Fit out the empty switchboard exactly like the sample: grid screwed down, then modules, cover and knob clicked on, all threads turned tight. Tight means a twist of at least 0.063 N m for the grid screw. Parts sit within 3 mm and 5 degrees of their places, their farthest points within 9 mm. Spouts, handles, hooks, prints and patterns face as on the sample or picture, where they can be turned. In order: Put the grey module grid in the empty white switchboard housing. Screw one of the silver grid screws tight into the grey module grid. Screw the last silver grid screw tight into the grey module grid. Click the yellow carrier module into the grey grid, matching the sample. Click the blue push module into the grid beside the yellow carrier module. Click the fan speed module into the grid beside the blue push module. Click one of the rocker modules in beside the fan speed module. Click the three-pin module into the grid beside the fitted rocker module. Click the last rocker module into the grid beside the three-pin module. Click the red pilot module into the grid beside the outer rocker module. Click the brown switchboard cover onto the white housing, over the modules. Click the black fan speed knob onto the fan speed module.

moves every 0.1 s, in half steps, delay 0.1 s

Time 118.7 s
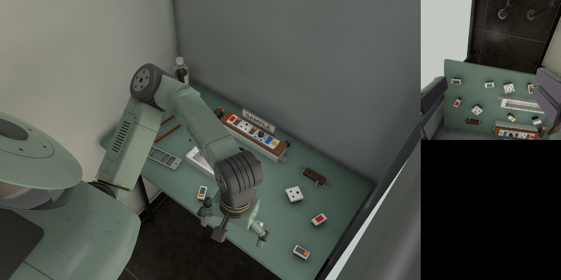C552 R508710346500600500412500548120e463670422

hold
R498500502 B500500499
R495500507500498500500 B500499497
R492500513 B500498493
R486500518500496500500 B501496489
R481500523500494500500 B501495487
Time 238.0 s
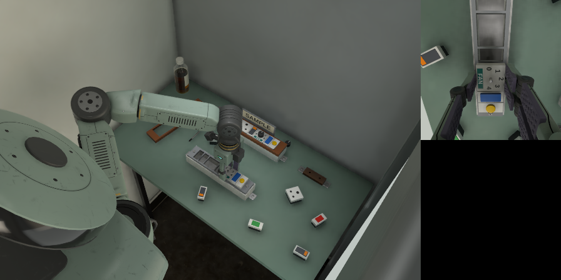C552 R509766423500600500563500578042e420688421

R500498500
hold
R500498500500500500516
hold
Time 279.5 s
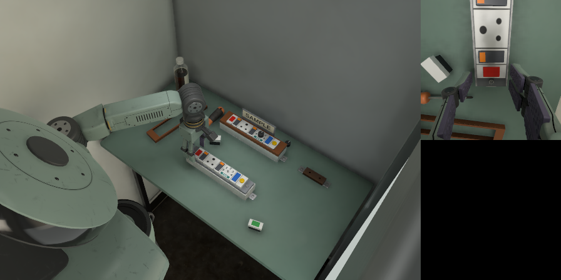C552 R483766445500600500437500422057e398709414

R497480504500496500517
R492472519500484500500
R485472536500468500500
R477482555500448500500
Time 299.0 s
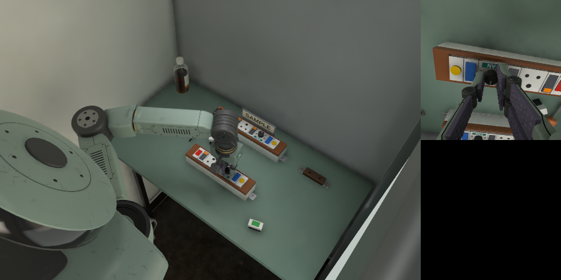C552 R509763423506599509413500549018e416709423

R500510502
R500504502500498502511
hold
R500504502500500500500
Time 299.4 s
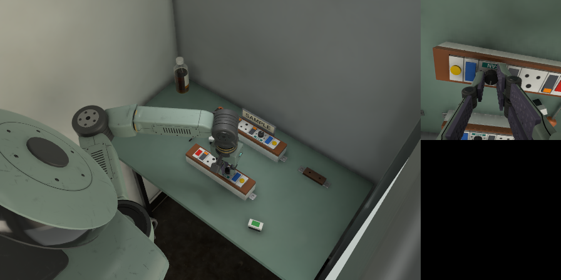C552 R509764423505599509413500549019e416709423

hold
hold
hold
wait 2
R502492500
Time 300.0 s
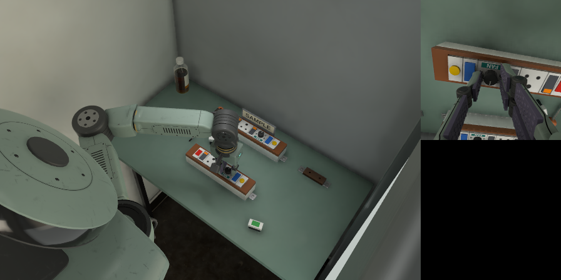C552 R509764423505599509413500549029e416709423

R502480500500500500540
R500462500500500500540
R497446495500500500540
R487434481498500502540
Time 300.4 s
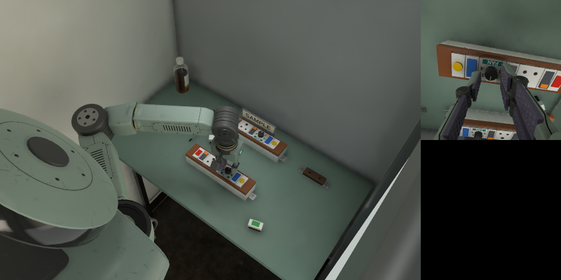C552 R509758423505599509413500549036e416705423

R476430467495500503540
R468434455491500504540
R463440448491500506540e475444479
R465448449491500506540e476438475
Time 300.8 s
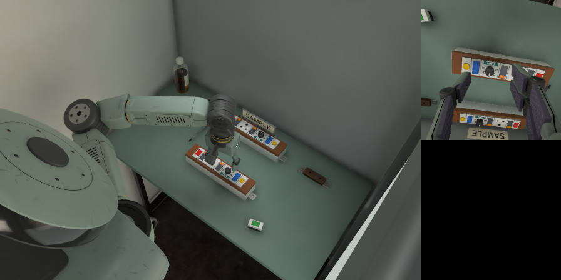C552 R503743415503600505413500549071e412695419

R471458458493500505540
R479474472493500503536
R487484483
hold
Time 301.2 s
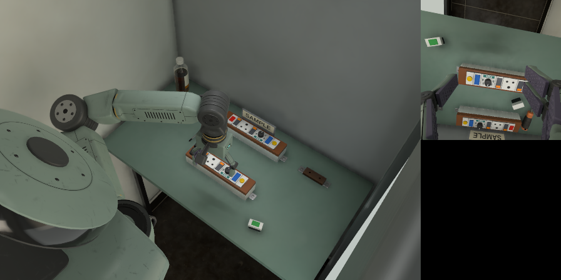C552 R498734407501600501413500549106e409690416

hold
hold
hold
hold
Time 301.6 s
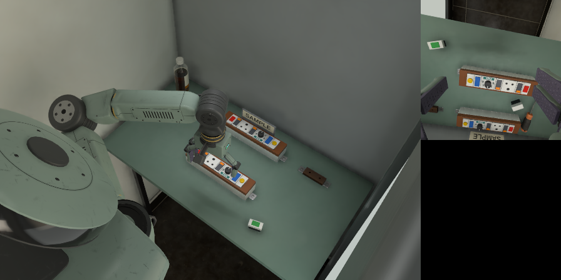C552 R497734407500600500413500549120e409690416

hold
R500500500
hold
hold
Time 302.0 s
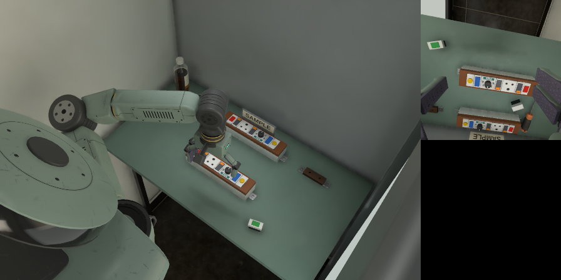C552 R497734407500600500413500549120e409690416

hold
hold
hold
hold
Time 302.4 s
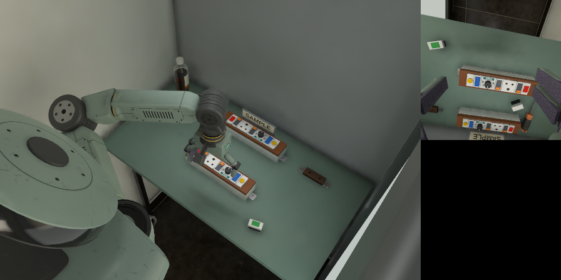C552 R497734407500600500413500549120e409690416

done
